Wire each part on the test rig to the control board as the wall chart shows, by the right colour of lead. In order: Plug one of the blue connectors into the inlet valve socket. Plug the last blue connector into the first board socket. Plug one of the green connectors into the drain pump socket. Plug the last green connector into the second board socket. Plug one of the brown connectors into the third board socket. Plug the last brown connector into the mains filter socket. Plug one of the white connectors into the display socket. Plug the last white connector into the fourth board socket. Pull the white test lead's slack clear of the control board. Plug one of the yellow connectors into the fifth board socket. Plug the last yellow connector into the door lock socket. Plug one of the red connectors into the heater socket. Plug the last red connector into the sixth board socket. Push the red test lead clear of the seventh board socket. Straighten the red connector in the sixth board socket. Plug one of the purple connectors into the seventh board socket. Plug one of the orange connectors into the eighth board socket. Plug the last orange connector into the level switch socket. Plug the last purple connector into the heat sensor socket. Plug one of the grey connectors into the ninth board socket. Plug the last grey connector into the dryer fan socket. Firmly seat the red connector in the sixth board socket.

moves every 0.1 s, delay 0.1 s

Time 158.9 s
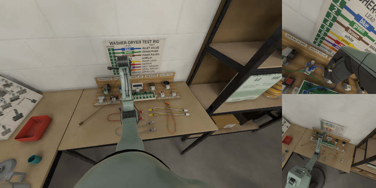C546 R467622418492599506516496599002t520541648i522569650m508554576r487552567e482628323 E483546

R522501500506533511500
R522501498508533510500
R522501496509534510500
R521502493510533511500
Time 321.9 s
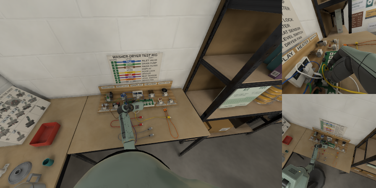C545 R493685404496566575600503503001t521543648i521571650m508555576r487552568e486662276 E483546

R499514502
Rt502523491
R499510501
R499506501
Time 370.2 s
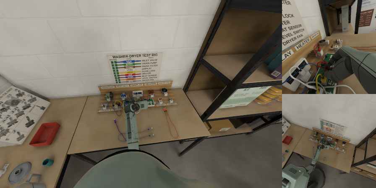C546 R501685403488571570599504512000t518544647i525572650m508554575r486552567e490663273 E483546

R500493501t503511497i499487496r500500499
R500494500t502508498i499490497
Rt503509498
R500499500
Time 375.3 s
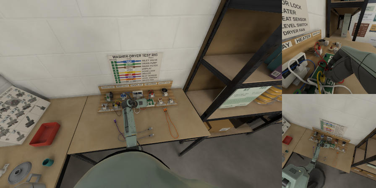C546 R500686404499584555599493513001t520544648i521572650m508554575r486552568e487659282 E483546

R500498501
R500498500t502517495i503482494
Rt501510497i502489496r500500499
Rt502513496i503486495
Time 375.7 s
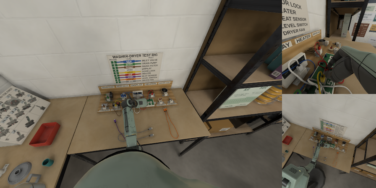C546 R500686404499584555599493513001t519543648i521572650m508554575r486552567e487659282 E483546

Rt502516495i503483494
Rt502518494i503480493
Rt503522492i504477491r500500501
R500501500t503524491i504475490
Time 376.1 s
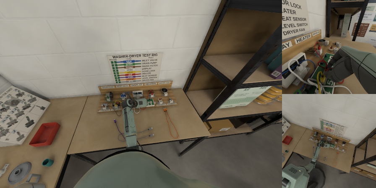C546 R500686404499584555599493513001t519543648i522572650m508554575r486552567e487659282 E483546

R500503500
R500504500t503518494i503481493m500499503r500498503
Rt501505498i501492498m500499504r500497508
R501503500499499500500t501494500i500503500m500499512r500498507
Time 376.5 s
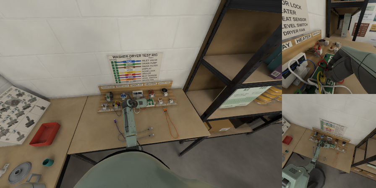C546 R500686404499583555599493513001t519543648i521572650m508553578r487550571e487659283 E483546

R501503500499497500500t500493500i499504500m500499507r500498508
R501502500500497500500t500493501r500499506
R502500499500497499500t500493501i499503500m500500503
Rt501493501r500500501
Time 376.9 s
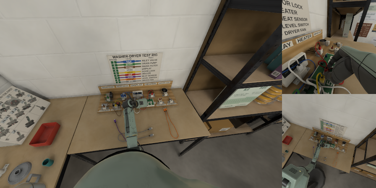C546 R501686404497584555598493517006t519539648i521575650m508552586r487548580e488660281 E483546

Rt501494501i500502500
Rm500500502
Rt501494502
R499499499t500494502
R498491495i499500501
R497482489i500499500
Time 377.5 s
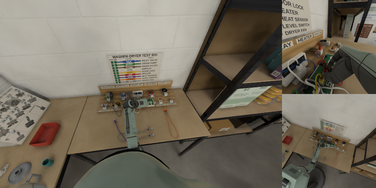C546 R501686403497584555598492517009t520537649i521577650m508552589r487548580e488660280 E483546

R493474479
R491471471t501500500
R488477466t500503499
R486486466t500504499
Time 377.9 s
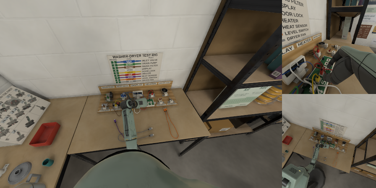C546 R498674394497584555598492518013t520533650i521576650m508552589r487548580e488662274 E483546

R488493473
R492497482
R496499491t500501500
hold
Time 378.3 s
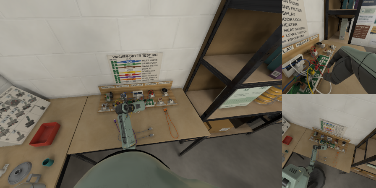C546 R494671383497584555598492518010t520536649i521576650m508552589r487548580e488664268 E483546

hold
R507496506501498502500
R515493513503494503500
R526497522506490505500
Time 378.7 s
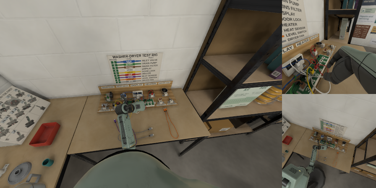C546 R496670385494583556598494520009t520536649i521576650m508552589r487548580e490664268 E483546

R534505528508486508500
R537512530509485509500
R536517529510485508500t500502500
R530521524509488507500t500506500i500496501
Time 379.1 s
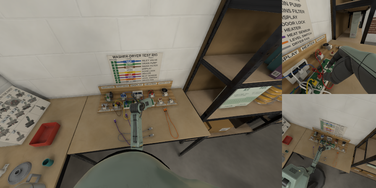C546 R509673397473575561592501539009t520536649i521576650m508552589r487548580e496664268 E483546

R523523517507491505500
R513520510505495503500t500505500i501495500
R506515503t500505500i501494500
R501508500501500500500t500505500i501493500
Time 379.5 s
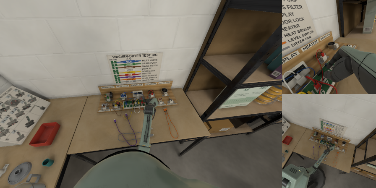C546 R517682404460567562586504550000t520543649i521571651m508552589r487548580e499664268 E483546

Rt500505500i501493500
Rt500505499i501494499
Rt500506498i501492497m500500499r500500499
R500501500t501514495i502485494m500500497r500500497
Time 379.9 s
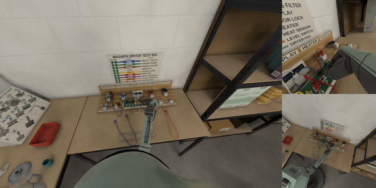C546 R517683404461567563586503550000t520548649i522564651m508552589r487548580e499664267 E483546

R500503500t500509497i501490497m500499496r500500496
R500507500t500503499i501496499m500500496r500500496
R500510500t500502499i501497499m500500496r500500497
R499512500m500500496r500501497
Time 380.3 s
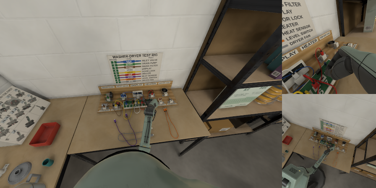C546 R517685404461567563586503550000t519548648i522563650m508552585r487548575e499664267 E483546

R495508500m500500497
R490503501r500501499
R486502502t500505498i501494498m500501499r500501499
R486502502t499502499i500497499
